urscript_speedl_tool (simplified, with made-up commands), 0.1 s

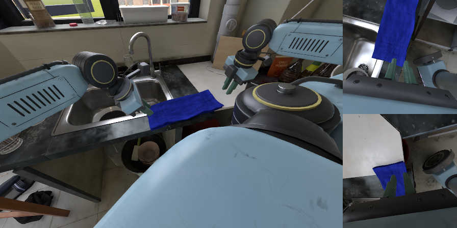R 241 292 435, -6 99 16, 32 17 -93, 20. L -84 298 315, 39 87 31, 39 15 -91, 20. Camera 1107, 0 71 70, 100 0 0

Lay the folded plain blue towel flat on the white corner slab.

right: speedl(in_tool([0.001, -0.001, -0.009, 0.00, 0.00, 0.00]), a=5)
right: rq_move(210)
left: speedl(in_tool([0.005, 0.001, -0.011, 0.00, 0.00, 0.00]), a=5)
left: rq_move(209)
